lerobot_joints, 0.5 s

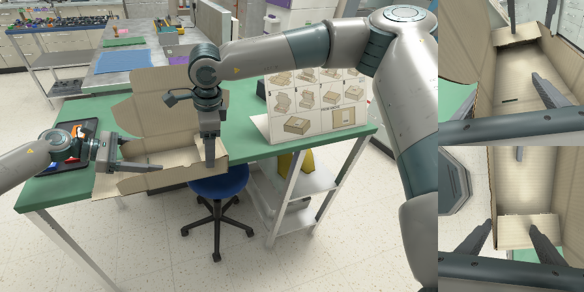R joints 108 33 -105 110 -84 80 -5, 582 -139 72, 11 -2 -99, 98 -17 11, 83. L joints 70 37 -78 86 -49 47 -71, 661 9 21, -1 -91 -42, -100 3 -5, 91. Torso joints 604. Base. Camera 134 -26 488, 72 -23 -65, -31 -95 0
{"right_j1.pos": 108.3, "right_j2.pos": 33.1, "right_j3.pos": -105.1, "right_j4.pos": 110.4, "right_j5.pos": -83.6, "right_j6.pos": 79.6, "right_j7.pos": -4.7, "right_grip.pos": 65, "left_j1.pos": 69.7, "left_j2.pos": 36.8, "left_j3.pos": -78.1, "left_j4.pos": 86.0, "left_j5.pos": -48.7, "left_j6.pos": 47.2, "left_j7.pos": -71.1, "left_grip.pos": 71, "t1.pos": 604.3, "forward.pos": 0.0, "left.pos": 0.0, "turn_left.pos": 0.0}

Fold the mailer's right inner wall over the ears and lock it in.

{"right_j1.pos": 102.8, "right_j2.pos": 33.9, "right_j3.pos": -105.1, "right_j4.pos": 106.9, "right_j5.pos": -82.5, "right_j6.pos": 79.8, "right_j7.pos": -29.2, "right_grip.pos": 66, "left_j1.pos": 69.6, "left_j2.pos": 36.9, "left_j3.pos": -79.1, "left_j4.pos": 86.8, "left_j5.pos": -50.6, "left_j6.pos": 46.3, "left_j7.pos": -71.5, "left_grip.pos": 70, "t1.pos": 603.3, "forward.pos": -0.1, "left.pos": 0.0, "turn_left.pos": 0.0}
